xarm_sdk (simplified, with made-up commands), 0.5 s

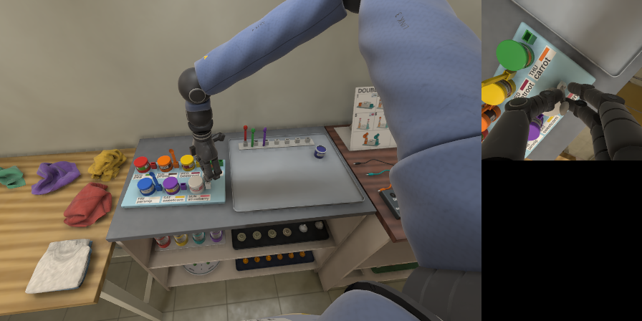R 672 -38 102, -3 3 -100, -93 -35 2, 2, tips 0 -9 175, 15 20 178, -15 11 175. Base. Head -15 46. Camera 135 -25 720, 67 -18 -72, -26 -97 0
arm.set_servo_cartesian([671.6, -38.3, 102.4, 178.8, 2.0, -69.3])
arm.set_gripper_position(9)
arm.move_thumb(0.0, -9.0, 174.6)
arm.move_index(15.2, 19.6, 177.5)
arm.move_middle(-15.2, 10.5, 174.7)
base.move(0.0, 0.0, 0.0)
head.move(-15.2, 46.0)

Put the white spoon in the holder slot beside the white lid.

arm.set_servo_cartesian([671.5, -38.3, 102.6, 178.8, 2.0, -69.3])
arm.set_gripper_position(54)
arm.move_thumb(0.0, -13.5, 174.9)
arm.move_index(15.2, 24.0, 177.6)
arm.move_middle(-15.2, 15.1, 174.9)
